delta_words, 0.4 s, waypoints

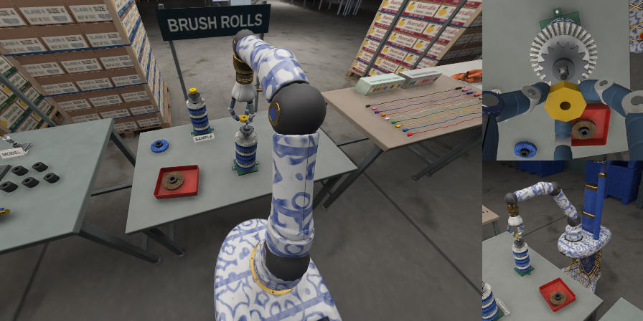R 12 400 566, 0 100 0, -45 0 -89, 31, tips 0 -22 146, 22 13 146, -20 12 146. Base. Head -17 50. Camera 724, 0 77 64, 100 0 0

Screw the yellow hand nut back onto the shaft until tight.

R right 12 down 15 away 2 close 14t500521490i473484484m525487486 B500500500 E500500
